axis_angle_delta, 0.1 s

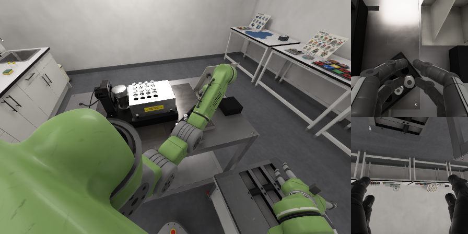R 500 -170 1177, 79 -22 -58, 28 96 0, 126, tips 18 -74 147, 18 74 147, -18 74 147, -18 -74 147. L 693 355 1175, 29 41 -86, 83 -56 0, 7, tips 18 12 146, 18 -11 145, -18 -16 146, -18 17 146. Base. Head 42 46. Camera 94 54 1680, 51 46 -72, 67 -74 0

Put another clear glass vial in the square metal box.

right position: 0.0 0.0 0.0; rotation: -0.73 0.69 0.02 0.1; thumb: 0.0 0.0 0.0; index: 0.0 0.0 0.0; middle: 0.0 0.0 0.0; ring: 0.0 0.0 0.0
left position: -2.6 2.5 4.6; rotation: 0.00 0.02 1.00 4.0; gripper: 1.4; thumb: 0.0 0.3 0.1; index: 0.0 -0.4 0.2; middle: 0.0 0.1 0.1; ring: 0.0 -0.2 0.1
base: 0.0 0.0 0.0
